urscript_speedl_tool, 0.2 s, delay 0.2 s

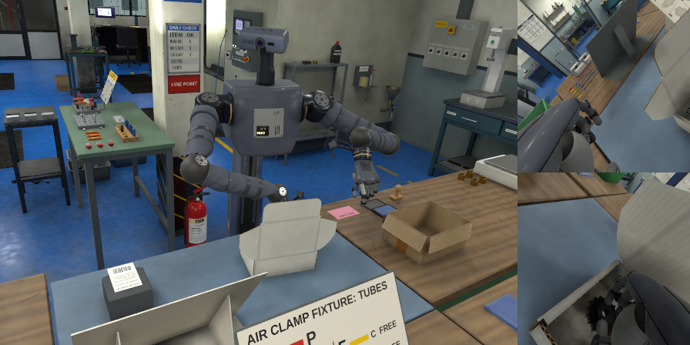R 180 820 1150, -1 100 1, 63 1 -78, 13, tips 16 28 106, 17 66 107, 6 45 63, -11 43 56, -22 42 51. L 376 608 1169, 1 100 -8, -8 8 99, 40, tips 15 -9 116, 15 -84 116, 6 -44 74, -10 -40 66, -22 -39 59. Base. Camera 851, 3 41 91, 100 -6 0

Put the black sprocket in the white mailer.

speedl(in_tool([-0.001, 0.001, 0.031, 0.00, 0.00, 0.00]), a=5) # right
rq_move(255) # right
set_thumb([-0.003, -0.033, 0.021]) # right
set_index([-0.006, 0.030, 0.018]) # right
set_middle([0.000, 0.000, 0.000]) # right
set_ring([0.000, 0.000, 0.000]) # right
set_little([0.000, 0.000, 0.000]) # right
speedl(in_tool([0.000, 0.000, 0.000, 0.00, 0.00, 0.00]), a=5) # left
rq_move(150) # left
set_thumb([0.000, 0.000, 0.000]) # left
set_index([0.000, 0.000, 0.000]) # left
set_middle([0.000, 0.000, 0.000]) # left
set_ring([0.000, 0.000, 0.000]) # left
set_little([0.000, 0.000, 0.000]) # left
set_base([0.000, 0.000, 0.00])
